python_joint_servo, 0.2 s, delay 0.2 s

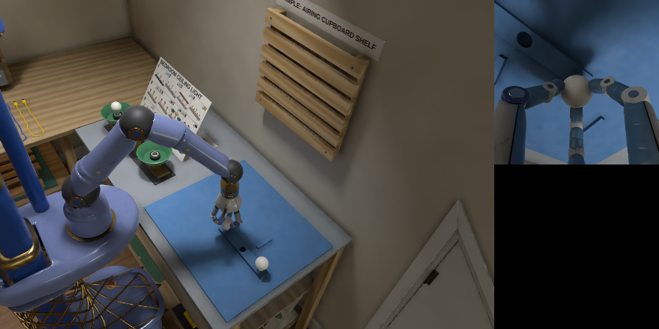R joints 32 31 1 102 -1 47 -130, 461 -237 82, 0 0 -100, -18 98 0, 34, tips 0 -25 146, 22 12 146, -21 12 146. Torso joints 516. Base. Camera -50 -908 1200, 46 54 -70, 81 -58 8
arm.servo_j([0.550, 0.538, 0.026, 1.778, -0.023, 0.827, -2.263])
arm.gripper.move(0.034)
arm.move_thumb(0.000, -0.025, 0.146)
arm.move_index(0.022, 0.012, 0.146)
arm.move_middle(-0.021, 0.012, 0.146)
torso.move(0.516)
base.move(0.000, 0.000, 0.000)

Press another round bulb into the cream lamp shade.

arm.servo_j([0.521, 0.422, 0.042, 1.797, -0.027, 0.923, -2.234])
arm.gripper.move(0.020)
arm.move_thumb(0.000, -0.015, 0.142)
arm.move_index(0.007, 0.004, 0.139)
arm.move_middle(-0.006, 0.003, 0.139)
